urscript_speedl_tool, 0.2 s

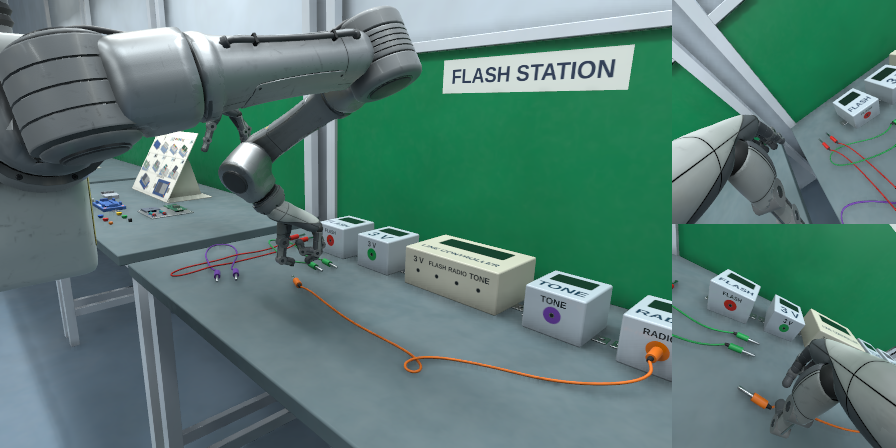R -75 320 906, -2 100 5, 94 0 33, 9, tips 17 33 122, 18 69 123, 7 47 80, -11 43 71. L -288 106 1234, 0 100 0, -76 0 -65, 104, tips 9 10 133, 25 -112 135, 7 -113 135, -11 -113 131. Base. Camera 376, 0 25 97, 100 0 0

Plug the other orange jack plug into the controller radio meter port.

speedl(in_tool([0.023, -0.003, 0.098, 0.00, 0.00, 0.00]), a=5) # right
rq_move(233) # right
set_thumb([0.000, 0.000, 0.000]) # right
set_index([0.000, 0.000, 0.000]) # right
set_middle([0.000, 0.000, 0.000]) # right
set_ring([0.000, 0.000, 0.000]) # right
speedl(in_tool([0.000, 0.000, 0.000, 0.00, 0.00, 0.00]), a=5) # left
rq_move(0) # left
set_thumb([0.000, 0.000, 0.000]) # left
set_index([0.000, 0.000, 0.000]) # left
set_middle([0.000, 0.000, 0.000]) # left
set_ring([0.000, 0.000, 0.000]) # left
set_base([0.000, 0.000, 0.00])
